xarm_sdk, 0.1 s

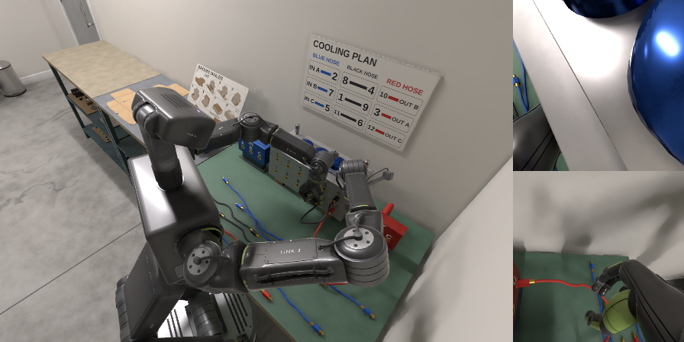R 504 -242 197, 16 10 -98, -26 -96 -14, 31, tips 15 24 124, 24 69 125, 6 69 125, -10 40 66, -22 39 59. L 541 -9 75, 22 -48 -85, 32 -79 53, 9, tips 14 -34 124, 24 -60 126, 7 -58 125, -10 -42 56, -22 -42 51. Base. Camera -2 -513 922, 33 63 -70, 90 -45 2
right.set_servo_cartesian([504.1, -241.6, 196.9, -172.1, -7.2, -16.3])
right.set_gripper_position(270)
right.move_thumb(14.9, 23.8, 124.2)
right.move_index(23.8, 69.3, 125.2)
right.move_middle(6.2, 69.3, 125.1)
right.move_ring(-10.1, 40.0, 65.9)
right.move_little(-21.6, 39.3, 59.2)
left.set_servo_cartesian([541.2, -8.7, 74.9, 148.0, -1.2, 22.6])
left.set_gripper_position(83)
left.move_thumb(14.2, -34.3, 123.6)
left.move_index(24.2, -59.8, 125.5)
left.move_middle(7.1, -57.7, 125.0)
left.move_ring(-10.0, -42.3, 55.9)
left.move_little(-22.0, -42.2, 50.9)
base.move(0.0, 0.0, 0.0)

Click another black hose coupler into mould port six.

right.set_servo_cartesian([504.1, -241.6, 196.8, -172.1, -7.2, -16.3])
right.set_gripper_position(271)
right.move_thumb(15.0, 23.8, 124.3)
right.move_index(23.8, 69.1, 125.2)
right.move_middle(5.9, 69.3, 125.3)
right.move_ring(-10.3, 40.4, 65.3)
right.move_little(-21.3, 39.3, 59.3)
left.set_servo_cartesian([541.1, -9.0, 74.7, 148.1, -1.2, 22.6])
left.set_gripper_position(0)
left.move_thumb(16.2, -40.3, 121.7)
left.move_index(23.4, -57.8, 124.6)
left.move_middle(6.0, -58.6, 124.0)
left.move_ring(-10.0, -41.5, 57.9)
left.move_little(-21.0, -39.2, 53.9)
base.move(0.1, 0.0, 0.0)
